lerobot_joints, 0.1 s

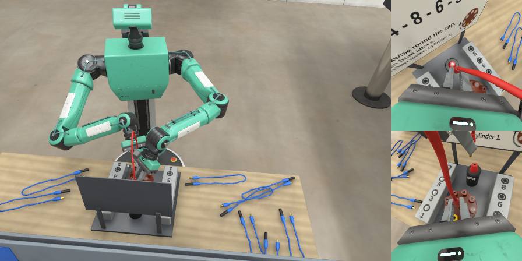R joints 55 23 -59 117 26 -91 53, 612 -26 164, 68 19 -71, 27 -96 0, 15. L joints 88 17 -82 73 90 -64 -5, 742 -40 211, 25 -47 -84, -86 -50 3, 15. Torso joints 659. Base. Camera 1588 14 1219, -73 16 -66, 18 98 4
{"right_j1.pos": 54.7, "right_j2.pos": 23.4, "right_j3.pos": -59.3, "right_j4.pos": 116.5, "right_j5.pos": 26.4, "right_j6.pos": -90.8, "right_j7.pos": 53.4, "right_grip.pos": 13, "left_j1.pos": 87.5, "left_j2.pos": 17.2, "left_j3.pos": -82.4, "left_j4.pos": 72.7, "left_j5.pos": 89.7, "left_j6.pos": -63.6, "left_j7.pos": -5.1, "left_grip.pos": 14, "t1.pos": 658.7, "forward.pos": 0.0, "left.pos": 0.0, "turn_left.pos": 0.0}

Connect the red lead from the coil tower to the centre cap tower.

{"right_j1.pos": 54.6, "right_j2.pos": 23.4, "right_j3.pos": -59.3, "right_j4.pos": 116.6, "right_j5.pos": 25.9, "right_j6.pos": -91.1, "right_j7.pos": 53.7, "right_grip.pos": 0, "left_j1.pos": 85.0, "left_j2.pos": 15.6, "left_j3.pos": -83.7, "left_j4.pos": 71.7, "left_j5.pos": 83.7, "left_j6.pos": -57.3, "left_j7.pos": 2.0, "left_grip.pos": 0, "t1.pos": 658.8, "forward.pos": 0.0, "left.pos": -0.1, "turn_left.pos": 0.0}
